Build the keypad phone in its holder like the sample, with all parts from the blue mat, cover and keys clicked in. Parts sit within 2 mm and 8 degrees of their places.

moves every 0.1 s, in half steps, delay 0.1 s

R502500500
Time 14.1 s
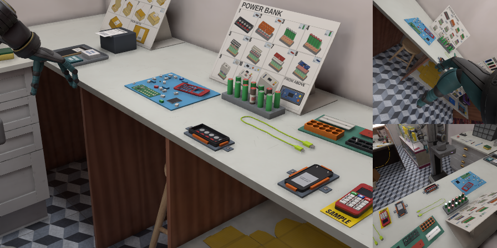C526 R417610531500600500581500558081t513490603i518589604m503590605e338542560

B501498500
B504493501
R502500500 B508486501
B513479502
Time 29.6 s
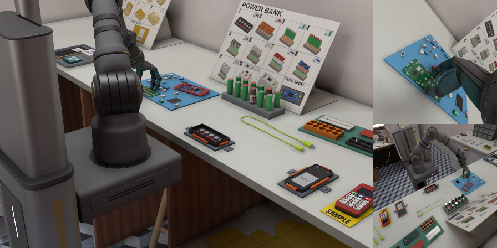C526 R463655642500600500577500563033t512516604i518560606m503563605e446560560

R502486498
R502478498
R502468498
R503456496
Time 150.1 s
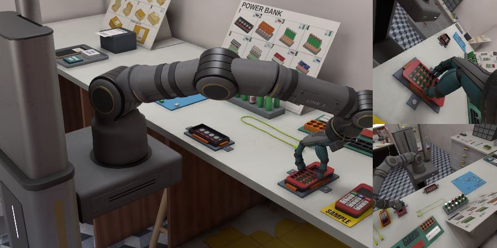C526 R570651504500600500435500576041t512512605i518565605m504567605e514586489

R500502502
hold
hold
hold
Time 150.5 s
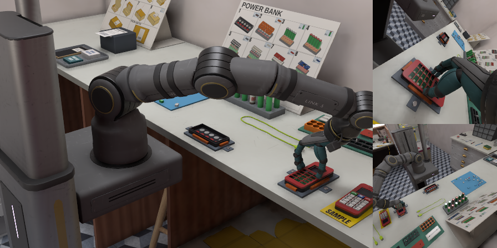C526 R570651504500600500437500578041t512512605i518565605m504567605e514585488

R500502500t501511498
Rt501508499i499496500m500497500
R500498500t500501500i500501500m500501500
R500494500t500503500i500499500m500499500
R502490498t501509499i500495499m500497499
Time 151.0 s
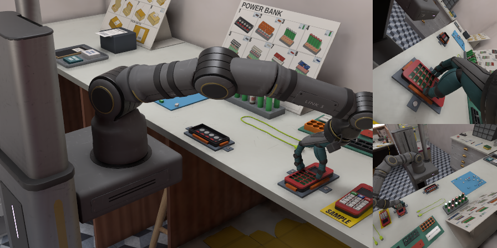C526 R570652504500600500437500578041t512513605i518565606m503568606e514585488

R503488496t501514498i500491499m500495499
Rt501516497i499490498m500494499
Rt501512497i500492498m500495499
Rt500508498i500494499m500495499
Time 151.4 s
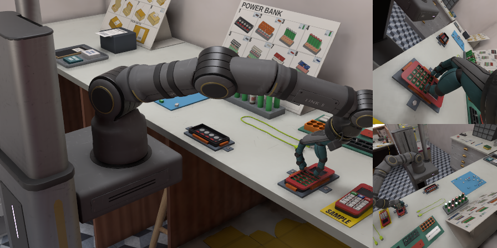C526 R570650503500600500437500578024t513524603i518558604m504563605e514585488

Rt499496502i500500502m500497501
Rt499495503i500501502m500497501
Rt499497502i500499501m500497501
Rt500502501i500496500m500495500
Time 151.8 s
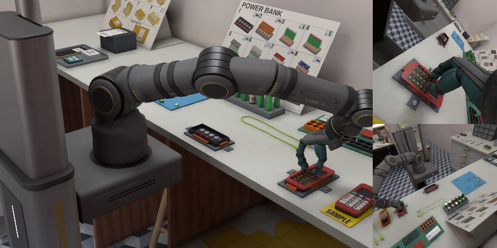C526 R570650503500600500437500578019t513526604i518555605m504559605e514585488

Rt500504500i500495500m500495500
Rt500504500i500495500m500495500
Rt500504500i500495500m500495500
Rt500504500i500495500m500495500
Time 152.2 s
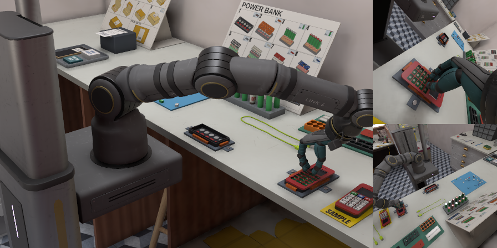C526 R570650503500600500437500578011t513528604i518550605m504553605e514585488

Rt500504500i500495500m500495500
Rt500504500i500495500m500495500
Rt500504500i500496500m500495500
Rt500504500m500495500
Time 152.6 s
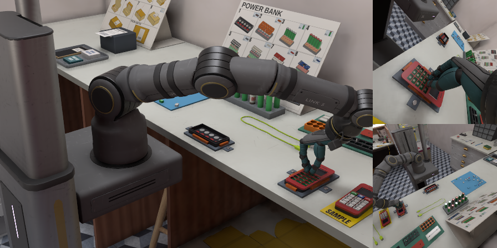C526 R570650503500600500437500578001t513533604i518545606m504547605e514585488

Rt500503499i500496499m500499500
Rt501509496i499492497m500497498
R502504500t501512496i499491497m500497498
R502508498t501504499i500496499m500499500
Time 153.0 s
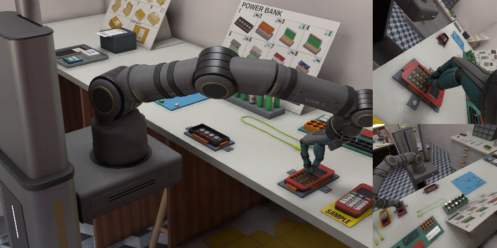C526 R570650503500600500437500578000t512536604i518542605m504543605e514585488

R502510498
R502510500
R500512500t501504499i499498499
R500514502
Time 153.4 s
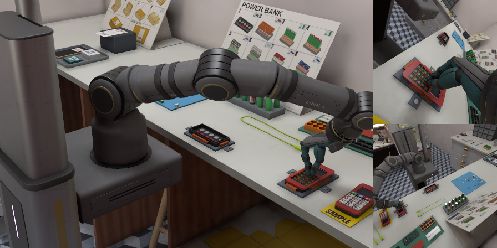C526 R571651503500600500437500578000t512535604i518542605m504543605e514586489

R500518500t501505498
R500522500t501509497i500495498m500498499
Rt502513495i500492497m500496498
Rt502513495
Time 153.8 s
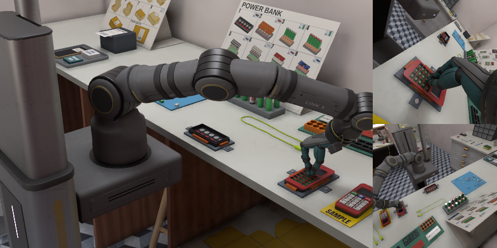C526 R571652503501600500437501578000t511536604i518541605m503543605e514586489

Rt502510497i499495498m500497499
Ri498495498
hold
Rt502507498i498497499m501498499
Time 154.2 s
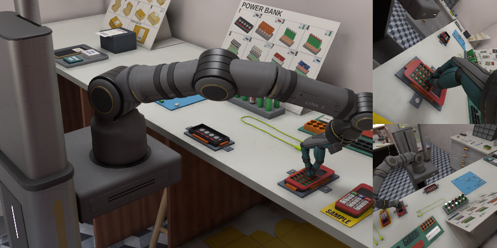C526 R571652503501600499437501578000t511537604i519540605m503542605e514586489

Rt502505499i499497499
R499522504t502507498
R499526504t502509497i499494498
Rt502507498i499495498
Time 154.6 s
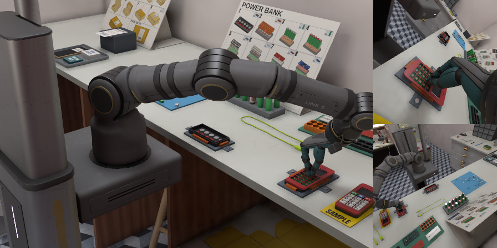C526 R571652503501600499437501578000t511537604i518542605m504542605e514586489

hold
Rt502508497i499494498
Rt502509496i499493497
Rt502509497m500497499
Rt503511496i499492497m500496498
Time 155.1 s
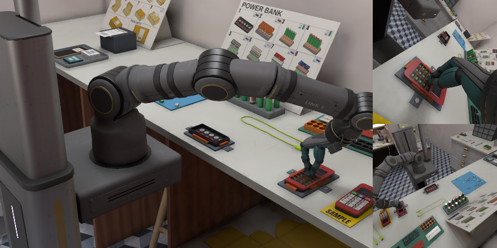C526 R571652503501600499437501578000t511537604i518541605m504543605e514586489

Rt503513495i498491496
R499528504t503512495i498492496
R499530504t503510496i499493497
Rt504513495i499491496
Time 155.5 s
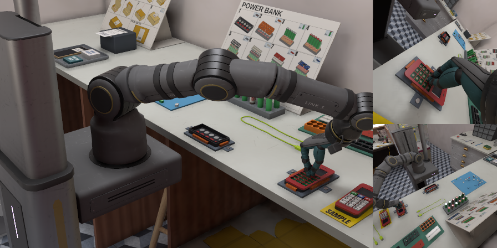C526 R571652502501600499437501578000t510538604i517542605m504542605e514586489

R499532506m500496498
hold
hold
hold
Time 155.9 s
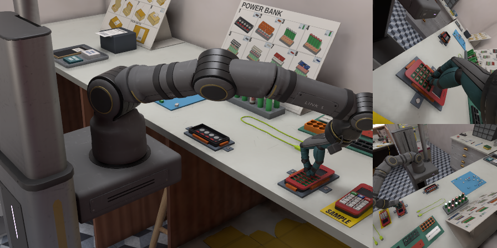C526 R571652502501600499437502578000t510538603i517542605m503542605e514586488

R501514506
R501498506
R501490506
R501484506
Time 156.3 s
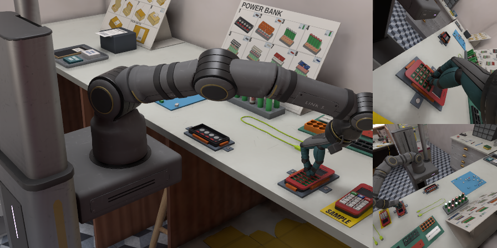C526 R571652502501600499437501578000t510538604i517542605m503543605e514586488

R499484504t504512495
hold
hold
hold
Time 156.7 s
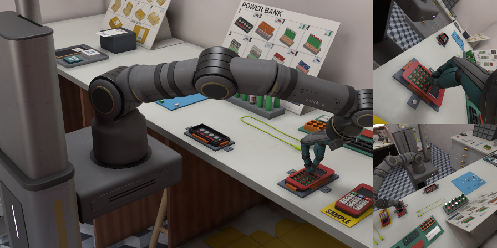C526 R571650503500600500437500578000t510538604i516542605m503543605e514586489

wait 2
Rt504509497i501493497m501496498
Rt503502499i502498499m500499500
Rt502501499
Ri500498500
hold
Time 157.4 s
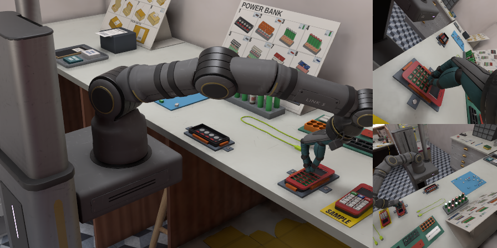C526 R571650503500600500437500578000t511537604i519542605m503543605e514585489

hold
R502498502500498500500t501499500i500501500m500502500
Rt501488501i501512502m500510501
R504498503t501475501i501524501m499520501
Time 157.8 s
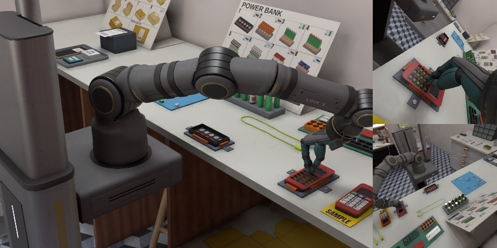C526 R571650503500600500437500578000t511537603i518542606m503543605e514585489

R502500502t501473500i501529500m500521500
R502504500i499518498
R500508500m501510499
R500510500t500497500
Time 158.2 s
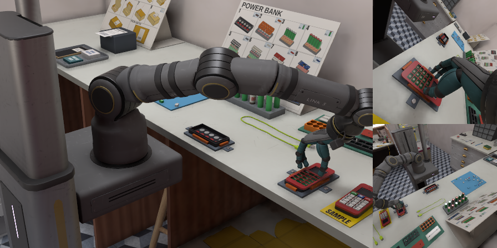C526 R571650503500600500436500577043t512511604i519570606m503565606e514586489

R500510500i499500500
R500510502
R500508502
hold
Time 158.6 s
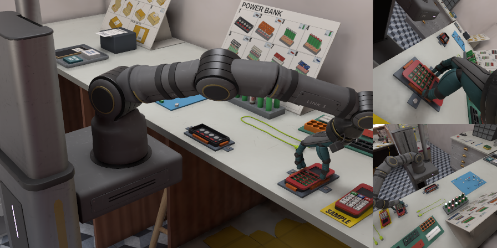C526 R571651503500600500436500577050t512508604i518571605m503570605e514587489

hold
hold
Rt500506500i500495500m500495500
hold
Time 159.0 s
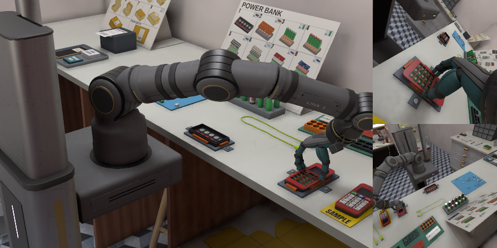C526 R571652503500600500436500577049t512508604i518570606m503570605e514587489

Rm500495500
Rt500504500i500495500m500495500
Rt500504500i500495500m500499500
Ri500494500
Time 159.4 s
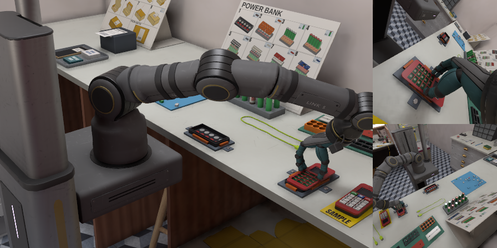C526 R571652504500600500436500577039t512514604i518564606m503566606e514587489

Rt500504500i500499499
Rt500504500
Rt500504500i500499500
Rt500504500i500501500
Rt500504500
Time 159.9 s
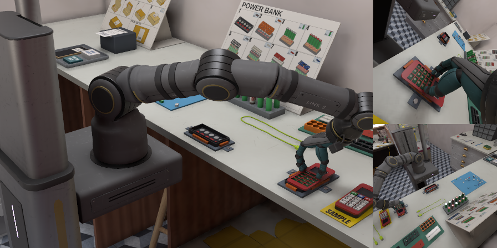C526 R571652503500600500436500577035t512518604i518563605m503566606e514587489

Rt500504500
Rt500504500
Rt500505500
Rt500505500
Rt500505499
Rt501506499
hold
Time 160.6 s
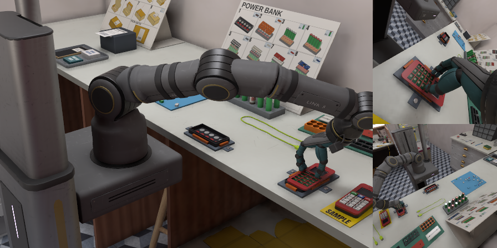C526 R571651503500600500437500577030t512523605i518564605m503567606e514587489

hold
hold
Rt500502500
hold
Rt500498500
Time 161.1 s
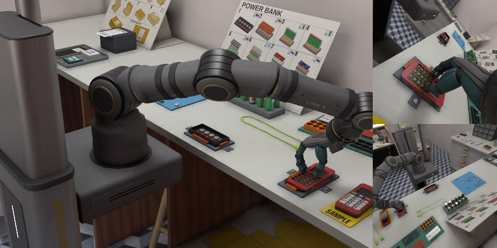C526 R571652503500600500436500577027t513526604i518564605m503566606e514587489

Rt500502499i500498500m500498499
Rt501506498i500495499m500496499
Rt501509497i500493499
Rt501507498m500496499
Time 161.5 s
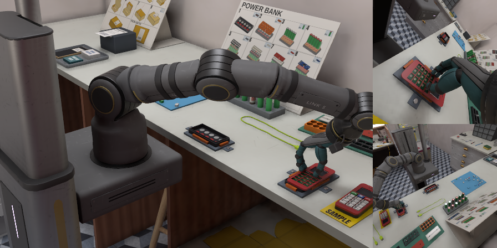C526 R571652503500600500436500577025t513527604i518563605m503566605e514587489

hold
Rt500501500
R502498498500500500500t500501500m500497500
hold
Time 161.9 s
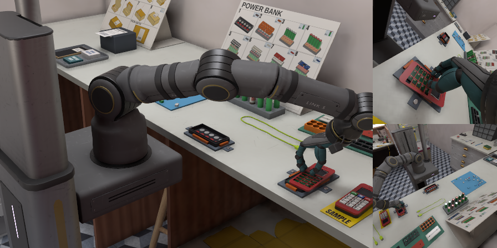C526 R571652504500600500436500577016t514533602i518560605m503564605e514587489

hold
Rt500502500i500497500m500497500
R500500500m500497499
hold
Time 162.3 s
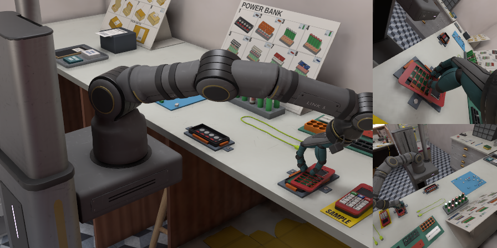C526 R571652503500600500436500577014t514534602i518558605m504563605e515587489

Rm500497499
hold
Rt499499500
Rt499494501i500501500
Rt499486502i500503500m500498500
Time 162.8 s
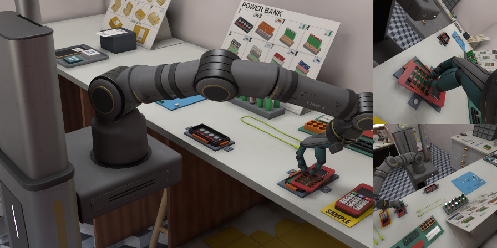C526 R571652503500600500436500577012t514535602i518556604m504563605e514587489

Rt499484502i500505501
hold
Ri500504501m500497500
R500498500
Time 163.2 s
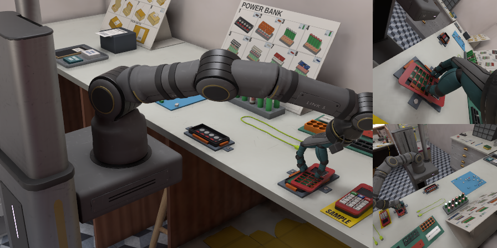C526 R571652503500600500436500577030t513520604i518560605m504563605e514587489

R502494500m500496500
R502490500t500496501i500502500m500499500
R502488500m500499499
R500488500500498500500t500495500i500503500m500501499
